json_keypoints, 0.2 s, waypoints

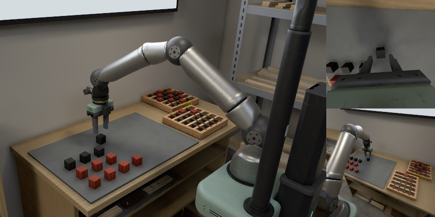R 654 174 880, 0 0 -100, 13 -99 0, 48. Camera -338 930 1530, 60 -69 -40, -74 -67 6
{"arm": {"points": [653.8, 173.8, 999.8, 649.5, 207.4, 879.8, 658.3, 140.3, 879.8]}}

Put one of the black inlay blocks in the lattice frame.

{"arm": {"points": [654.8, 173.7, 985.8, 650.5, 207.3, 865.8, 659.3, 140.2, 865.8]}}
